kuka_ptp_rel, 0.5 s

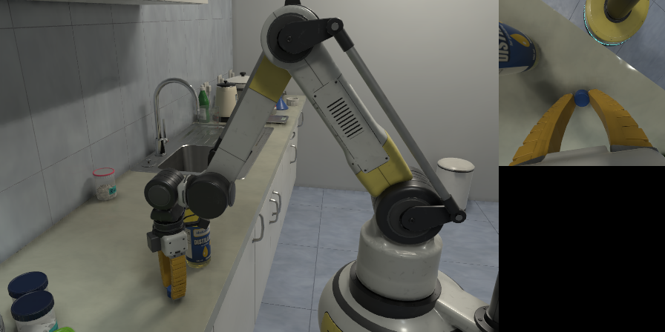R joints 44 37 153 0 90 -43, 379 -333 13, 0 -1 -100, 2 100 -1, 27. Torso joints 82. Camera 653 420 618, -51 -79 -35, -84 54 0

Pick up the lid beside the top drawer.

PTP_REL {A1 1.94, A2 -17.03, A3 -12.60, A4 -1.45, A5 -5.18, A6 -26.32}
GRIP(17.9)
